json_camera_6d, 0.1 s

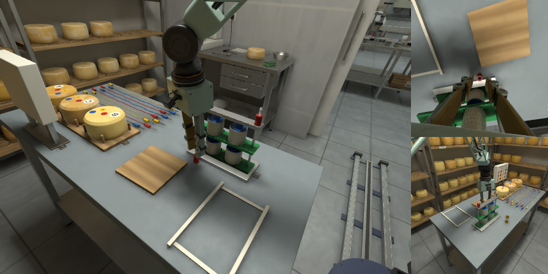R -33 33 706, 5 78 63, -57 -49 66, 39. Base. Camera 496, 6 -82 -56
{"arm": {"position": [-0.033, 0.033, 0.706], "rotation": [-0.818, 0.395, -0.419, -0.573, -0.491, 0.656], "gripper": 0.039}, "base": [0.000, 0.000, 0.000]}

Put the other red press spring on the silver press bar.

{"arm": {"position": [-0.033, 0.044, 0.714], "rotation": [-0.818, 0.395, -0.419, -0.573, -0.491, 0.656], "gripper": 0.039}, "base": [0.000, 0.000, 0.000]}
